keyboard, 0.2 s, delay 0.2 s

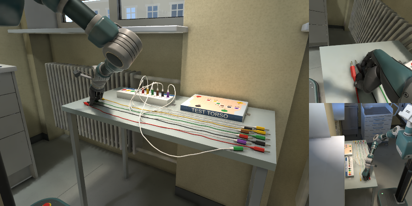R -334 342 966, -24 97 -6, -28 -1 96, 10, tips 18 29 106, 18 65 108, 6 44 74, -10 40 66, -21 39 59. Base. Camera 338, 0 32 95, 100 -1 0

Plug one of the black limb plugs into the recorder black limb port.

> x8 index 0 -1 -1
